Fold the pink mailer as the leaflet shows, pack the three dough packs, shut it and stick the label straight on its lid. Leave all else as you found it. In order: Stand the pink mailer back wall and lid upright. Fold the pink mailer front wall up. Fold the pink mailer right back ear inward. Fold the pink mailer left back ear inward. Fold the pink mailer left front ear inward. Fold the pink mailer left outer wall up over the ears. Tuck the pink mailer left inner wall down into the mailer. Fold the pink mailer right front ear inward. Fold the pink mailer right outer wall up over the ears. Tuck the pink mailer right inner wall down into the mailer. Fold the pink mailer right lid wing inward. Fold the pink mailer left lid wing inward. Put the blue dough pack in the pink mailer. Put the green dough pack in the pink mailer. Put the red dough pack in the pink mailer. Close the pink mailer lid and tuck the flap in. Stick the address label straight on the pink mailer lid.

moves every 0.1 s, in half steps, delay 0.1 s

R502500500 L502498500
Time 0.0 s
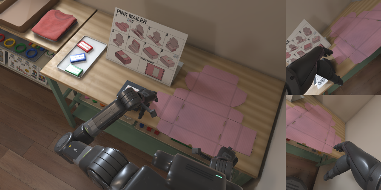C558 R579763333500600500562500579096t515488623i521606624m504606625r487607622l472604602e565767255 L508761396500600500438500421096t515512623i521394624m504394625r487393622l472396602e432744340

L504500500
L510504501498500500500
L524510504494498498500
L540516507492496493500e525506518
L555520510490494493500e532506524
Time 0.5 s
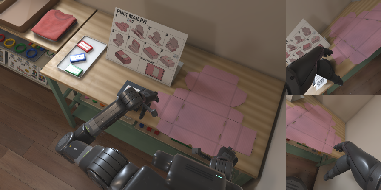C558 R579763333500600500562500579096t515488623i521606624m504606625r487607622l472604602e565767255 L510762396501600498439499421096t515512623i521394624m504394625r487393622l472396602e433745341

L567526511488494493500e542506531
L581528510487494491500e553508536
L591532511486494493500e561504541
L600530509486492495500e567498545
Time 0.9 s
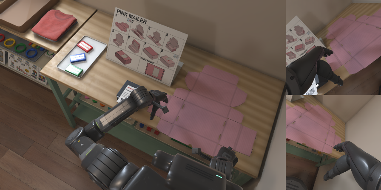C558 R579763333500600500562500579096t515488623i521606624m504606625r487607622l472604602e565767255 L523768398506599490442495419096t515512623i521394624m504394625r487393622l472396602e442746347

L602526510490492497500e571490549
L602524510492494499500e573484550
L599518511496494502500e575476550
L591514515500494504500e573470548
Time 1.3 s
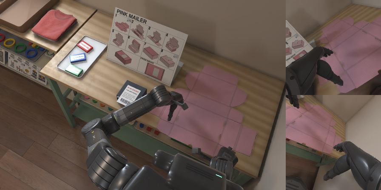C558 R579763333500600500562500579096t515488623i521606624m504606625r487607622l472604602e565767255 L544774400509598482446489417096t515512623i521394624m504394625r487393622l472396602e457745358

L581510518504492506500e567466545
L569506521508492507500e561462541
L556498524510492505500e552462534
L546494526510494505500e546464528
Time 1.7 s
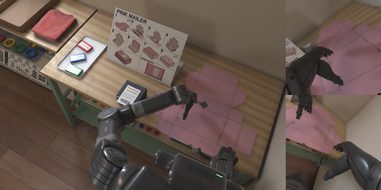C558 R579763333500600500562500579096t515488623i521606624m504606625r487607622l472604602e565767255 L561777404505598483450488414096t515512623i521394624m504394625r487393622l472396602e471738367

L532494522510494505500e536468523
L525494518510494505500e527474516
L515494513e517484511
Le508492505
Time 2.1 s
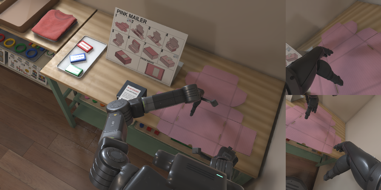C558 R579763333500600500562500579096t515488623i521606624m504606625r487607622l472604602e565767255 L568776410502599490455492411096t515512623i521394624m504394625r487393622l472396602e479731372

L502496500502500500500
hold
hold
hold
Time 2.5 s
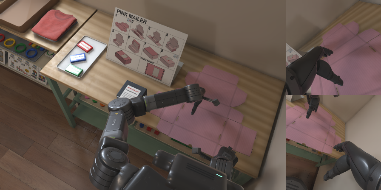C558 R579763333500600500562500579096t515488623i521606624m504606625r487607622l472604602e565767255 L569776411502600491455493411096t515512623i521394624m504394625r487393622l472396602e480730373

hold
hold
L500496496
hold
L500496496
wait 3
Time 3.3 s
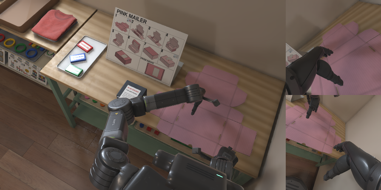C558 R579763333500600500562500579096t515488623i521606624m504606625r487607622l472604602e565767255 L569776410502600491455493411096t515512623i521394624m504394625r487393622l472396602e480730373

Re518500501
Re530500500
hold
hold
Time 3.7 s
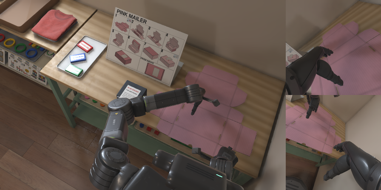C558 R579763333500600500562500579096t515488623i521606624m504606625r487607622l472604602e568767255 L569776410502600491455493411096t515512623i521394624m504394625r487393622l472396602e480730373

hold
B500501500
B499507500
B498520500
B497534500
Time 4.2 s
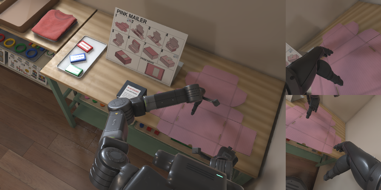C558 R579763334500600500562500579096t515488623i521606624m504606625r487607622l472604602e568767256 L569776411501600492455493411096t515512623i521394624m504394625r487393622l472396602e479730373

B497546500
B496553500
B496556500
B496554500
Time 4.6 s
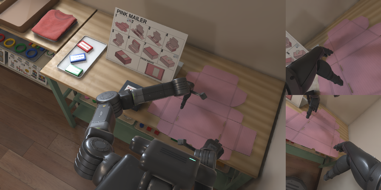C558 R564763343500600500562500579096t515488623i521606624m504606625r487607622l472604602e554767265 L554776420502600492455493411096t515512623i521394624m504394625r487393622l472396602e465730383

B496546500
B497537500
B498524500
hold
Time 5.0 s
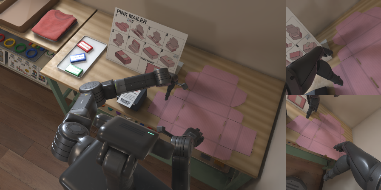C558 R547763355500600500562500579096t515488623i521606624m504606625r487607622l472604602e537767276 L537776432502600491455493411096t515512623i521394624m504394625r487393622l472396602e449730394

R504498496
hold
hold
hold
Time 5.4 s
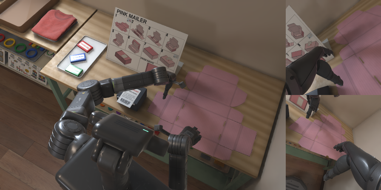C558 R546763355500600500562500579096t515488623i521606624m504606625r487607622l472604602e535767277 L536775432501600492455493411096t515512623i521394624m504394625r487393622l472396602e447730395

hold
hold
hold
hold
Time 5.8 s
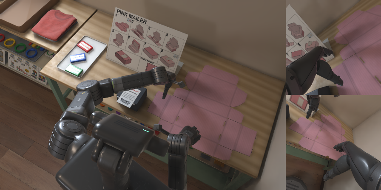C558 R545763356500600500562500579096t515488623i521606624m504606625r487607622l472604602e535767278 L535776433502600491455493411096t515512623i521394624m504394625r487393622l472396602e446730395

hold
R504500502
R513504509498498498500
R527510518494496496500
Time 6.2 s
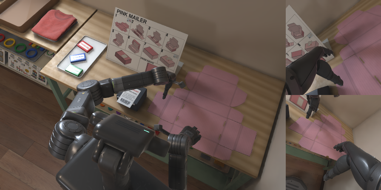C558 R546763356500600500562500579096t515488623i521606624m504606625r487607622l472604602e535767278 L535776433502600492455493411096t515512623i521394624m504394625r487393622l472396602e447730395

R542518527492494493500
R557522536490492493500
R573526542491490491500e536488527
R587528547490490493500e538484531
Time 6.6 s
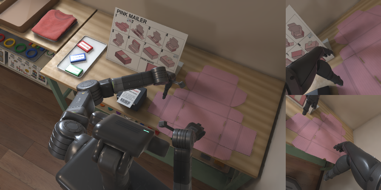C558 R554767362504600494558502581096t515488623i521606624m504606625r487607622l472604602e540765282 L535776433502600492455493411096t515512623i521394624m504394625r487393622l472396602e447730395

R599530547488492495500e546478533
R611528546490492495500e553472536
R619524545492492497500e555470536 L500498498
R625522539494492502500e555466538
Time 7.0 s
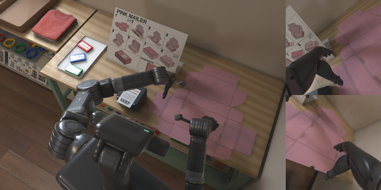C558 R573773371509599486553507584096t515488623i521606624m504606625r487607622l472604602e549761289 L535776433502600492455493411096t515512623i521394624m504394625r487393622l472396602e446730395

R626516535498492506500e555460538
R622510529501494508500e556458534
R614504525503496508500e552456532
R607502520505496508500e550454530
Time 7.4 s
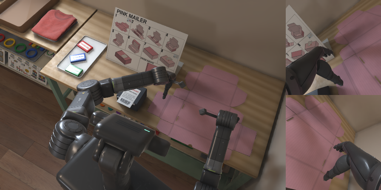C558 R599777380506598483548512587096t515488623i521606624m504606625r487607622l472604602e561752297 L535776433502600492455493411096t515512623i521394624m504394625r487393622l472396602e446730395

R593498517509496511500e544456525
R581494512511498511500e539458521
R569492511513500509500e533460516
R555490510514500507500e529464514
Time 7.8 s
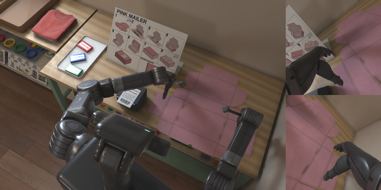C558 R618778384498599487545512588096t515488623i521606624m504606625r487607622l472604602e570743303 L535776433502600491455493411096t515512623i521394624m504394625r487393622l472396602e446730395

R542490507512500507500e523470512
R530492504508500505500e517478509
R520492503506500502500
R510496501
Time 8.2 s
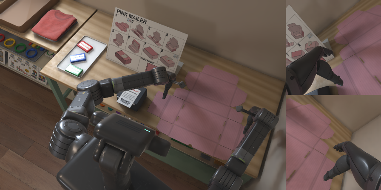C558 R627776386493600495544508589096t515488623i521606624m504606625r487607622l472604602e575737305 L535776433502600492455493411096t515512623i521394624m504394625r487393622l472396602e446730395

R502496498502500500500
hold
hold
hold
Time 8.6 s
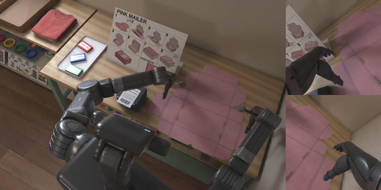C558 R629776387492600496544507589096t515488623i521606624m504606625r487607622l472604602e576736305 L535776433502600491455493411096t515512623i521394624m504394625r487393622l472396602e446730395

hold
hold
R498496498
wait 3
R496526496t500504501i500496501m500496500r500496500l500497502 L500526496t500496501i500504501m500504500r500505500l500503502
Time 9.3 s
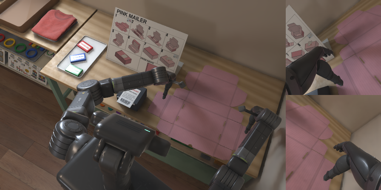C558 R629776387492600496544507589096t515488623i521606624m504606625r487607622l472604602e576736305 L535776433502600492455493411096t515512623i521394624m504394625r487393622l472396602e446730395

R494554494t500510501i500490501m500490500r500490500l500493504 L501554492t500490501i500510501m500510500r500510500l500507504
R493574491t500508501i500488501m500488500r500488500l500491504 L499572488t500492501i500512501m500512500r500512500l500509504
R494564494t500506500i500495500m500495500r500495500l500496502 L501564490t500494500i500505500m500505500r500505500l500504502
R494548494t500505500i500496500m500495500r500495500l500498501 L498548494t500495500i500504500m500505500r500505500l500502501
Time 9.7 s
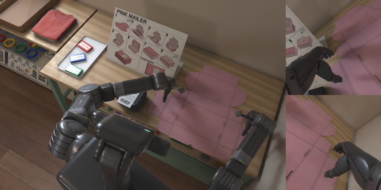C558 R628787386492600496544507589083t515497624i521594626m504596625r488596622l472596606e575738304 L535787431501600491455493411083t515503624i521406626m504404625r488404622l472404606e447734393

R498524498t500505501i500498500m500499500r500497500l500498501 L500526496t500495501i500502500m500501500l500502501
R500512498t500515501i500492501m500495500 L500512498t500485501i500508501m500505500
R498512496t500503500i500499500m500499500 L500512498t500497500i500501500m500501500
R498512496t500509500i500496500m500497500 Lt500491500i500504500m500503500
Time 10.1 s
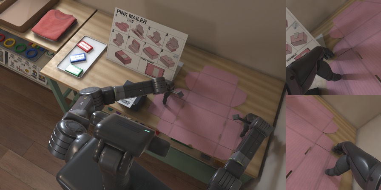C558 R627792386493600497544506590068t515507625i521589626m504593625r488593622l472594607e574739304 L536792431502600492455494411069t515493625i521411626m504407625r488407622l472406607e447736391

R498512496t500493499i500503499m500499501 L498510496t500507499i500497499m500500501
hold
hold
R489504487 L497502484
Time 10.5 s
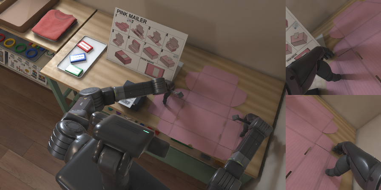C558 R628792386494600498544505590073t515503625i521591625m504592624r488593622l472594607e574739304 L536792431502600493455495411073t515497625i521409625m504408624r488408622l472406607e448736390

R480498478 L496498470
R476498466m500499501 L495498460m501502501
R481500456m500498501 L489498457m501503501
R486500451m500498501e502532452 L487498455
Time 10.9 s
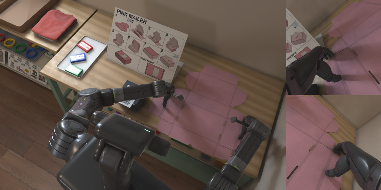C558 R624792382493600497544506589076t515502624i521592625m504594625r488593622l472594607e572744300 L535792426502600493455494411076t515498624i521408625m504406625r488408622l472406607e446737390

R488500447e512530441 L488500451
R489502439498502502500m500497500e517530429 L488500445498502502500m500503500e482504497
R485502433e516528421 L489500439
R483502429e508526422 L487500435498502500500
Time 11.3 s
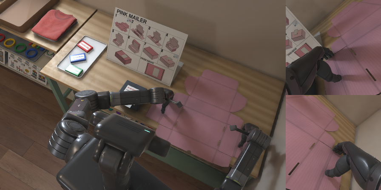C558 R622791371493600497545506589076t515502624i521592625m504593626r488593622l472594607e572751289 L533791416502600492455494411076t515498624i521408625m504407626r488408622l472406607e442739389

R483502429498502502500 L487500435498502500500
R485500437m500498500 L488500443
R486500445 L489500453
R489502455 L493500461500502500500
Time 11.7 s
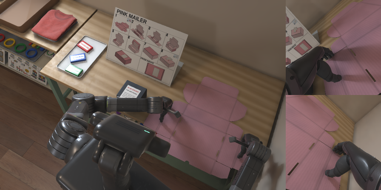C558 R619792358493600497546506589075t515501624i521592625m504592626r488593622l472594607e572756274 L531791404502600492454494411075t515498624i521408625m504409626r488408622l472406607e439741387

R493502465500502502500 L494500469
R496500480m500499500 L497500482
R497500490 L498500494
R498500496498500502500 Lm500500499
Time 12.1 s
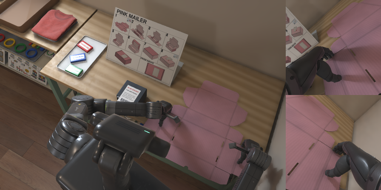C558 R618792353493600497547506588075t515501624i521592625m504592625r488593622l472594607e571758268 L530791399502600492453494412075t515498624i521408625m504409626r488408622l472406607e438743385

hold
R494498500m500499500 L500494502t500502500i500498500m500497500r500498500l500498499
R467482506500500500500 L503460514t500508500i500494500m500491500r500492500l500494497
R437468513502500500500 L508426529498500500500t500512499i500486499m500485500r500487500l500490495
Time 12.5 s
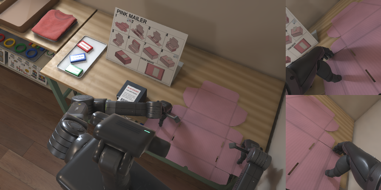C558 R617791353492600497547507588075t515501624i521592625m504592625r488593622l472594607e571758268 L530791400501600492453493412078t515500624i521407625m504407625r488406622l472405607e438743385

R408474519504500498500 L513422537495498492500t500511499m500488500
R392490522506500498500m500501500 L519444538491496483500m500494500r500494500
R384502521506500498500e455522481 L525468540486494475500e493488510
R384502521508500499500e474514474 L529480542484492471500r500499500e492492505
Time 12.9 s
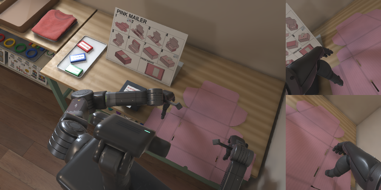C558 R598788357493600500547503588075t515501624i521592625m504591625r488593622l472594607e563762267 L534778407509599487454493411096t515512623i521394624m504394625r487394622l472396602e439738389

R386506520506500498500e476512478 L529486544484492469500
R392506518506500498500e475510488 L531488540484492469500
R425506514e486506493 L531490542482492467500
R463510509e502500496 L533490541482490467500
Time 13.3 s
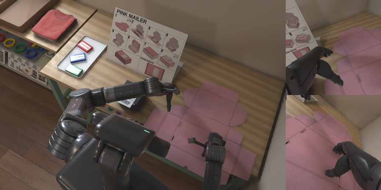C558 R575789361495600504547498588075t515501624i521592625m504592625r488593622l472594607e557765263 L541775416531592477458492410096t515512623i521394624m504394625r487393622l472396602e437738390

R488514505e504498498 L531490540484490469500
R494514504502500500500 L533490541484492469500
R494508500512500495500 L531490540484492469500
R494500494521500490500 L531490540482490467500
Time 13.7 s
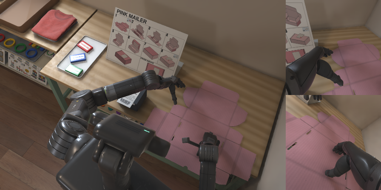C558 R572792362495600506547497588076t515501624i521592625m504592625r488593622l472594607e557765263 L548773424552579469461490409096t515512623i521394624m504394625r487393622l472396602e439739389

R495498490527500486500 L531490540484490467500
R497500490525500486500t501501500 L533492539484490469500
R499502492517500491500 L535494539484492471500
L541498539486492473500
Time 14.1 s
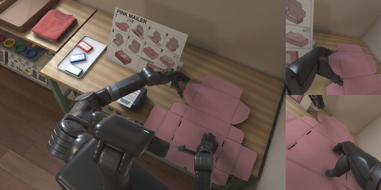C558 R572791362504597522546479586075t514502624i521592625m504592625r488593622l472594607e553767254 L556771432571561464464487408096t515512623i521394624m504394625r487393622l472396602e444741387

Rt502500500 L558518534491494481500
L572538527
Rt502501501 L557546514
L532542504
